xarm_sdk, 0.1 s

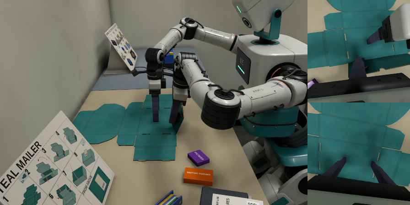R 492 -31 815, 2 0 -100, 1 -100 0, 100. L 421 85 844, 20 -17 -96, -1 -99 17, 0. Base. Camera 424 1029 1358, 7 -91 -42, -100 -5 -5
right.set_servo_cartesian([491.9, -31.4, 814.9, -180.0, -1.0, 0.8])
right.set_gripper_position(663)
left.set_servo_cartesian([421.2, 85.0, 843.7, 169.9, -11.6, 1.6])
left.set_gripper_position(0)
base.move(0.0, 0.0, 0.0)

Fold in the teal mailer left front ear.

right.set_servo_cartesian([487.5, -31.9, 801.9, -179.7, -0.4, 1.2])
right.set_gripper_position(664)
left.set_servo_cartesian([417.6, 82.0, 841.0, 169.5, -11.6, 1.7])
